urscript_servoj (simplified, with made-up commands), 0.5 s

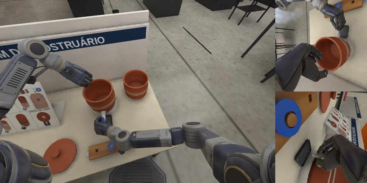R joints 2 31 -99 80 -31 -36 6, 362 205 69, 81 17 -56, -22 98 -1, 13, tips 13 32 124, 22 57 125, 3 62 126, -13 58 122, -27 56 109. L joints 63 71 -69 90 89 -91 -104, 499 293 282, 50 11 -86, 40 85 35, 36, tips 15 -21 124, 21 -72 125, 4 -72 125, -13 -73 122, -27 -75 109. Torso joints 626. Base. Head 0 54. Camera 106 2 737, 58 0 -81, 0 -100 0
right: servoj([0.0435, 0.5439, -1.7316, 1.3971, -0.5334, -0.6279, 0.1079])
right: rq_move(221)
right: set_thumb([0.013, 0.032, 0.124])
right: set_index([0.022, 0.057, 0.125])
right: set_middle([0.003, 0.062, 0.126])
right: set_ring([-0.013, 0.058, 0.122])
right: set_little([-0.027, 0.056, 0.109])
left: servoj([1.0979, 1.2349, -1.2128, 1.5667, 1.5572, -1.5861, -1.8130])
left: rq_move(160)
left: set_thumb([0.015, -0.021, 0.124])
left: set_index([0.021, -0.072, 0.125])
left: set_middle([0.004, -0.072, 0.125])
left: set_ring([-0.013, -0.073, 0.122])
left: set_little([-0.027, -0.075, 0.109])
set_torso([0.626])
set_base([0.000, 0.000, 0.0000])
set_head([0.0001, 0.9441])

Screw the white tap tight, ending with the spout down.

right: servoj([0.0755, 0.5101, -1.7242, 1.3902, -0.6029, -0.5835, 0.1531])
right: rq_move(255)
right: set_thumb([0.019, 0.061, 0.112])
right: set_index([0.020, 0.043, 0.119])
right: set_middle([0.004, 0.050, 0.121])
right: set_ring([-0.012, 0.050, 0.118])
left: servoj([1.0975, 1.2344, -1.2135, 1.5661, 1.5563, -1.5855, -1.8132])
left: rq_move(159)
left: set_index([0.020, -0.072, 0.125])
left: set_ring([-0.013, -0.072, 0.122])
set_base([0.000, 0.000, 0.0002])
